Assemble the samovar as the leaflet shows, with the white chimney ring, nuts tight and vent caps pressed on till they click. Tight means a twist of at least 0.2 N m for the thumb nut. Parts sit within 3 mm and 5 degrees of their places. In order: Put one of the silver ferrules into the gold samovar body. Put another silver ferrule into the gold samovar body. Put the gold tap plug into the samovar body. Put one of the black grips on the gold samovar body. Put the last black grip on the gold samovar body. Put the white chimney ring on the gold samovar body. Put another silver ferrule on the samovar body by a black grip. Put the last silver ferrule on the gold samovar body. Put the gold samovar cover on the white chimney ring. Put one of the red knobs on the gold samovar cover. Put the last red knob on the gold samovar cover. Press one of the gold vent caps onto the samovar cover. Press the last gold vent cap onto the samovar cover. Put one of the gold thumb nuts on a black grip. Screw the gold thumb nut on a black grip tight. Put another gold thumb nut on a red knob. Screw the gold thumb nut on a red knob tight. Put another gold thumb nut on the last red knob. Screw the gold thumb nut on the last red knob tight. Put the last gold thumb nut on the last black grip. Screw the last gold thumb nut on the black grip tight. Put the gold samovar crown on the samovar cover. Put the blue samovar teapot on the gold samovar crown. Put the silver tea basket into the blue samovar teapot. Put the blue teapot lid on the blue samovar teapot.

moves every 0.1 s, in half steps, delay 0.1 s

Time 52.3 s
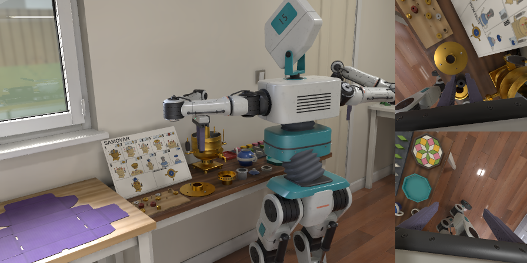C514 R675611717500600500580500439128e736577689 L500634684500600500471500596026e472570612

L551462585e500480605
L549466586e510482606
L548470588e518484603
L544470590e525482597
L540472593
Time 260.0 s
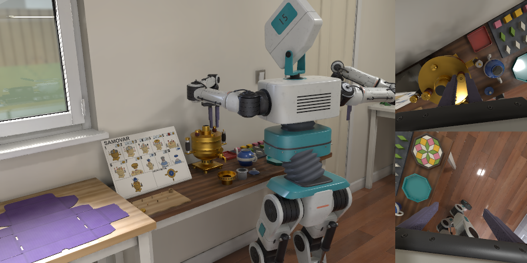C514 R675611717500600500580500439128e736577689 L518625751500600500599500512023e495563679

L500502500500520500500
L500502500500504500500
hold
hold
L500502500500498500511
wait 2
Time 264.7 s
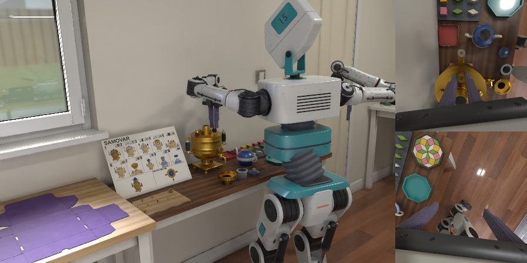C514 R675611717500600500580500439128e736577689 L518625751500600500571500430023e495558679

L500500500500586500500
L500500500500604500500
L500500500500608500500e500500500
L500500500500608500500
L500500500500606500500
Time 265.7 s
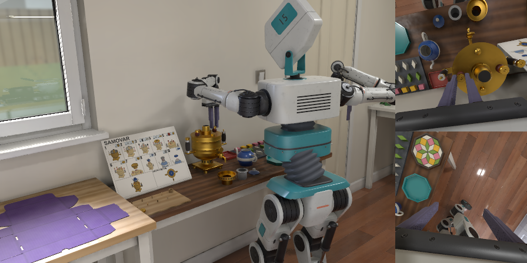C514 R675611717500600500580500439128e736577689 L518625751500600500412500453023e495560679

L500500498500608500500
L500498498500608500500
L500498498500608500500e500502502
L500498498500608500500
L500498498500606500500
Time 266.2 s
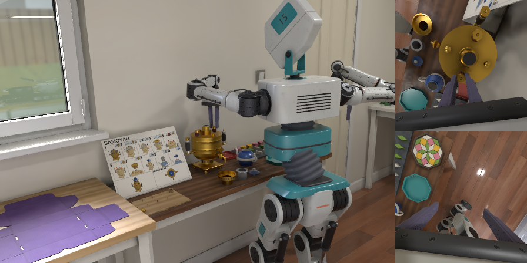C514 R675611717500600500580500439128e736577689 L518625751500600500414500551023e495561679

L500498498500606500500e500498500
L498498498500608500500
L498498500500608500500
L498498500500608500500
L498498500500610500500e500498498
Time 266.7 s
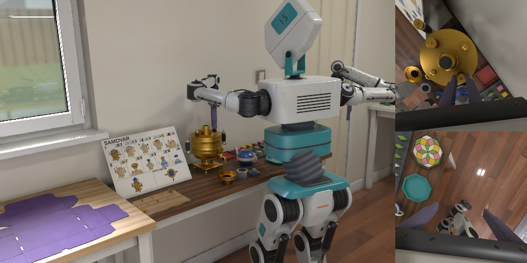C514 R675611717500600500580500439128e736577689 L518625751500600500498500600023e495562679

L500498500500604500500
L502498500500566500500
hold
L500500498502506500500
hold
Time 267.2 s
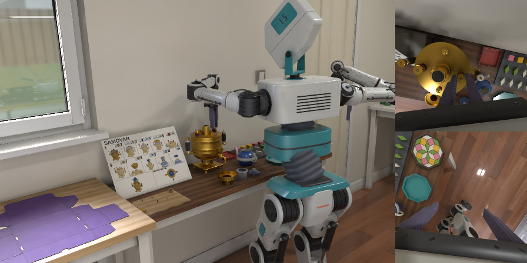C514 R675611717500600500580500439128e736577689 L518625751500600500555500584025e495562679

L500500500500500500500
hold
hold
L500500500500500500512
hold
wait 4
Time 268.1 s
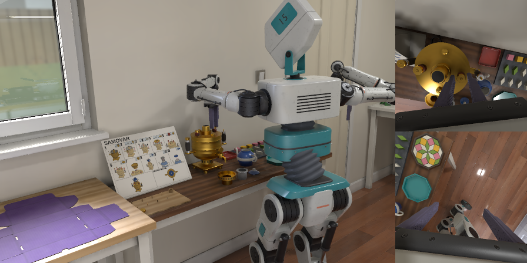C514 R675611717500600500580500439128e736577689 L518625751500600500555500583037e495563679

L500494498500498500500
L497470492500490500500
L489444481500482500500
L473446456500476500500
L459466429500472500500e450482437
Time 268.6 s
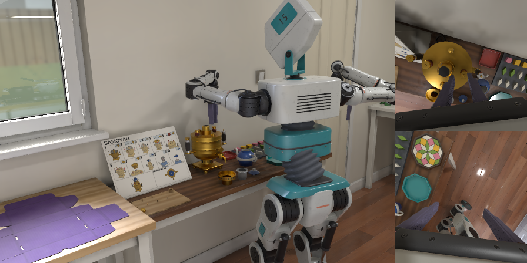C514 R675611717500600500580500439128e736577689 L516617748500600501547499588037e493560677

L449488417500476500500e444492422
L446504411498480500500e447504417
L448514411498480498500
L448518411498478498500
L448520411498478498500
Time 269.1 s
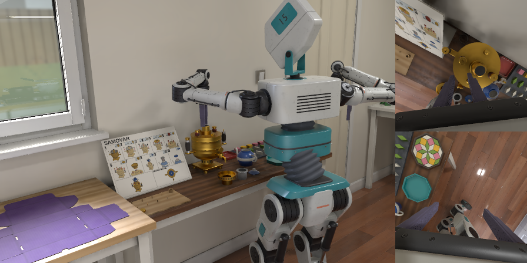C514 R675611717500600500580500439128e736577689 L501617722500600501524499597037e477560651

L448520411498478500500
L448520413498478500500
L448518413498480500500
L448518413498480500500
L448518413498478498500
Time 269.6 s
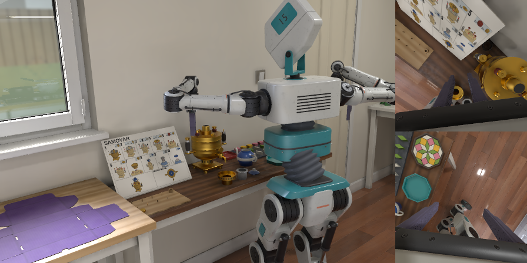C514 R675611717500600500580501439128e736577689 L486622697500600501503499600037e472565624

L448520413498478498500
L448520413498480500500
L448520413498480500500
L448522413500480500500
L449524415500480500500
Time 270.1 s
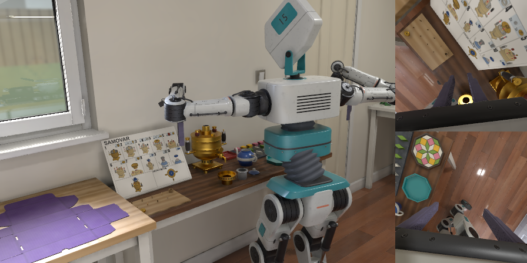C514 R675611717500600500580500439128e736577689 L472628673500600501483499599037e476570598

Re500502500 L449526415498478500500e532516428
L449528415498478500500
L449530417498478500500
L451534414498478500500
L451534416500478502500
